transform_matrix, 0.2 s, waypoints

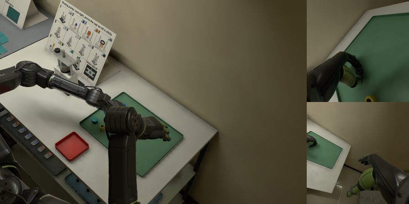R 418 -326 1227, 0 0 -100, 100 0 0, 96, tips 15 -12 123, 21 106 124, 4 106 125, -13 107 122, -28 104 102. L 602 38 820, 0 0 -100, -98 18 0, 29, tips 15 -24 124, 24 -68 125, 6 -68 125, -10 -43 56, -22 -42 51. Base. Camera 9 -709 2017, 50 46 -74, 75 -65 11
right matrix: 0.001 1.000 -0.002 0.418 1.000 -0.001 0.002 -0.326 0.002 -0.002 -1.000 1.227; gripper: 0.096; thumb: 0.015 -0.012 0.123; index: 0.021 0.106 0.124; middle: 0.004 0.106 0.125; ring: -0.013 0.107 0.122; little: -0.028 0.104 0.102
left matrix: -0.185 -0.983 -0.005 0.602 -0.983 0.185 0.001 0.038 0.000 0.005 -1.000 0.820; gripper: 0.029; thumb: 0.015 -0.024 0.124; index: 0.024 -0.068 0.125; middle: 0.006 -0.068 0.125; ring: -0.010 -0.043 0.056; little: -0.022 -0.042 0.051
base: 0.000 0.000 0.000

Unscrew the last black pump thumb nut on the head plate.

right matrix: 0.001 1.000 -0.003 0.418 1.000 -0.001 0.001 -0.326 0.001 -0.003 -1.000 1.227
left matrix: -0.185 -0.983 -0.004 0.602 -0.983 0.185 0.001 0.040 0.000 0.004 -1.000 0.842; gripper: 0.030; thumb: 0.016 -0.024 0.124; middle: 0.006 -0.070 0.125; ring: -0.010 -0.042 0.058; little: -0.022 -0.042 0.053
base: 0.000 0.000 0.001
